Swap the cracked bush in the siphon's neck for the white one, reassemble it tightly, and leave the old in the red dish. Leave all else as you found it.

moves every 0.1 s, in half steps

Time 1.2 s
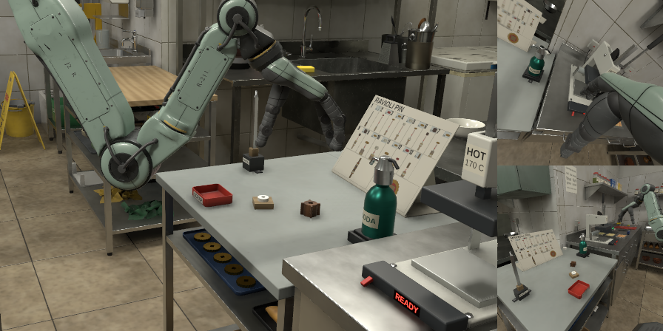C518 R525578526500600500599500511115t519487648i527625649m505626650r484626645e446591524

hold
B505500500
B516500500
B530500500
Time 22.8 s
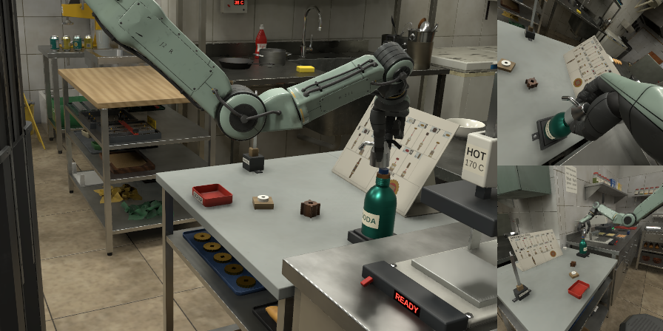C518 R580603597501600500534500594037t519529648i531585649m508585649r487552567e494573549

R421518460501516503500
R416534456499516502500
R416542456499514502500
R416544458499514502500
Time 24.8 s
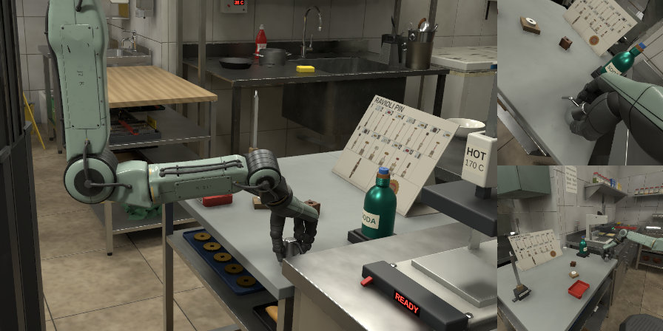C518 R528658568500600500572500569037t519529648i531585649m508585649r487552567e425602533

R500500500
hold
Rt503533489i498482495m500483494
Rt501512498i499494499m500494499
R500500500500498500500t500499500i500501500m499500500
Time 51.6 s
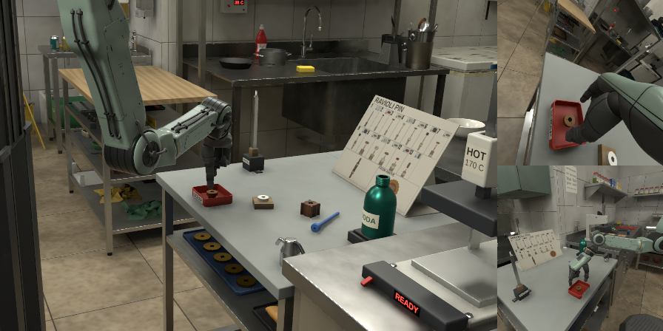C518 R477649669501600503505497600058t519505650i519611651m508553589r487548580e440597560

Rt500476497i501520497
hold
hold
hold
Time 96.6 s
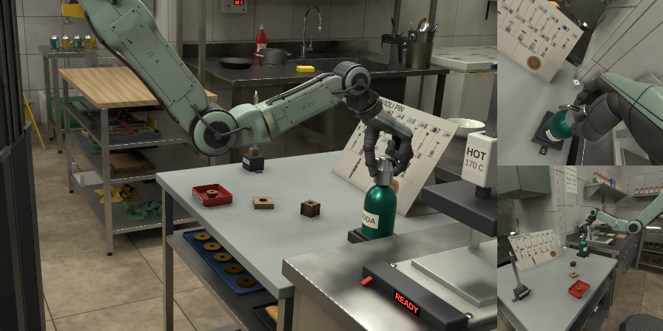C518 R586615600501600500594499533036t515527648i531581650m508585650r487550568e481582555

R499502497499534502500t511534490i497482495m500480493
R499502497500536500500t511532490i497484495m499481493
R499502497500532500500t511530492m499482494
R499502497499524502500t511529492i497485496
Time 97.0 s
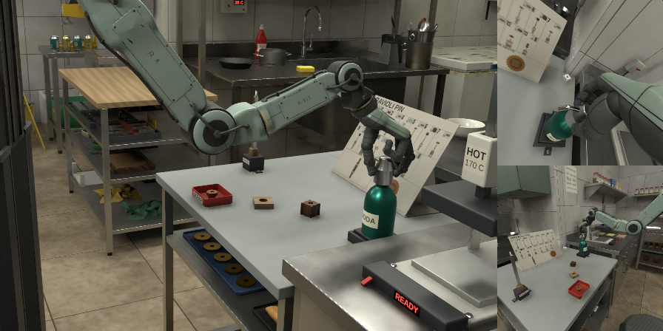C518 R586615600501600501600499510037t514527648i532581650m508585650r487552567e480582558

Rt514530492
Rt515530492
Rt516532491i496485496m499481493
hold
Rt509518497i498491498m500489497
Rt500502500i500499500m500499500
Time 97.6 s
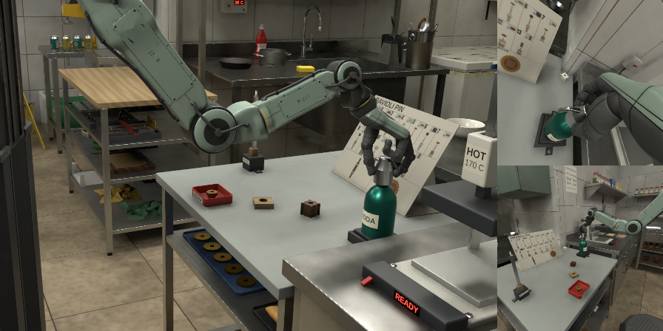C518 R586615600501600501600499506037t514526648i532580650m508585650r487552567e480582558

R497502497499502502500t499500500i500501500m500501500
Rt500499500
R499502497
Rt500499500i500500499m500501500
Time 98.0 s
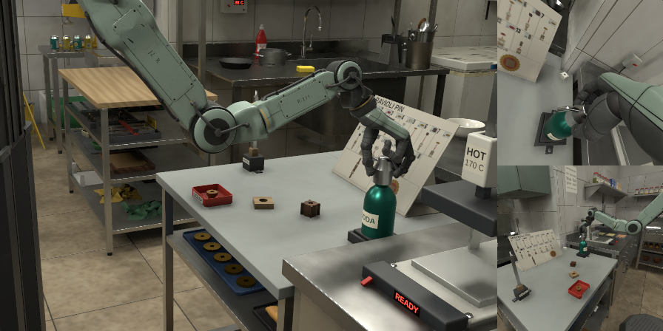C518 R585615600500600500600500505041t513524648i533583650m508587651r487552567e480582559

R501494498t500496500i500503500m500504500
R501482498500502500500t503493499i499509499m500508499r500498505
R500462500t505492500i499513499m500509499r500497508
R497440501t505492500i497515499m500509499r500497508
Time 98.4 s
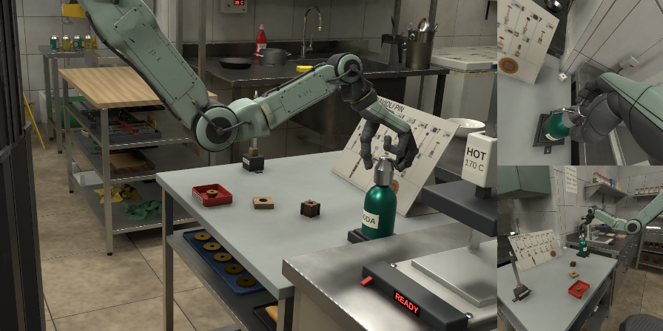C518 R586610600500600500600500504058t517517648i532594649m508595650r487549573e481581559

R500424500t503492501i499511500m500509500r500499507
R500422500t502493500m500507500r500500505
R500432500t501495500m500504500
R500452500m500501500
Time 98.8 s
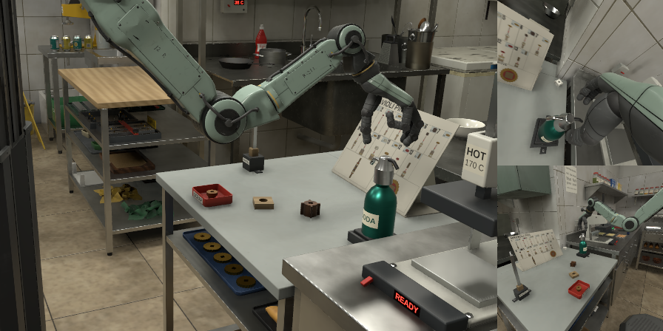C518 R585594600500600500600500504074t519510648i531602649m508603650r487549579e486577561

R500472500
R500488500
hold
hold
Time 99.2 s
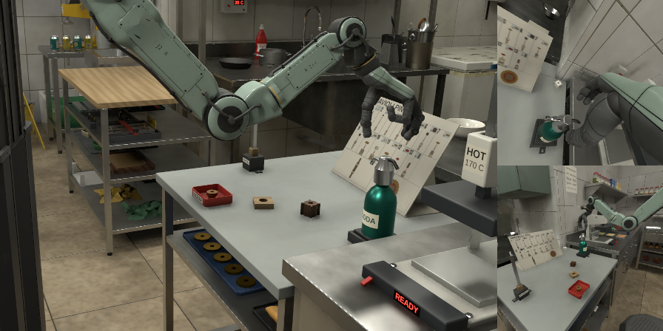C518 R585592600500600500600500504075t519509648i531602649m508603650r487549579e487576562

hold
hold
hold
hold
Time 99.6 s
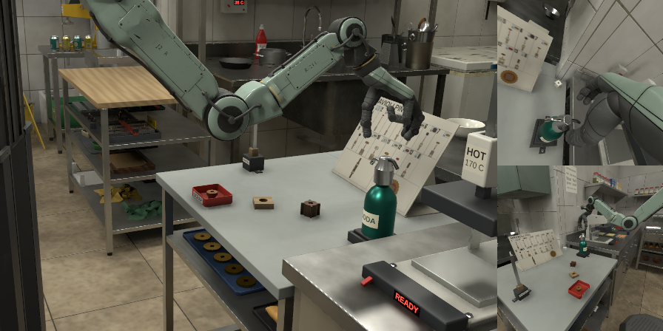C518 R585592600500600500600500504075t519509648i531602649m508603650r487549579e487576562

hold
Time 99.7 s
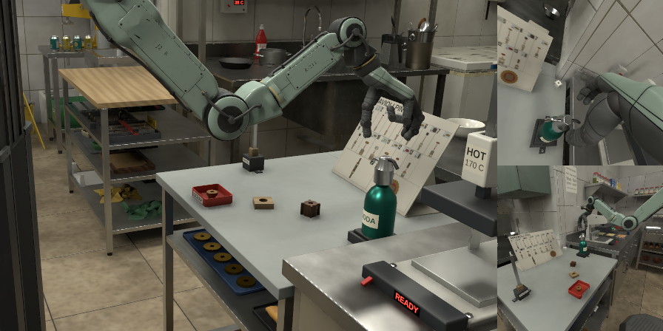C518 R585592600500600500600500504075t519509648i531602649m508603650r487549579e487575562

hold
hold
hold
hold
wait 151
done
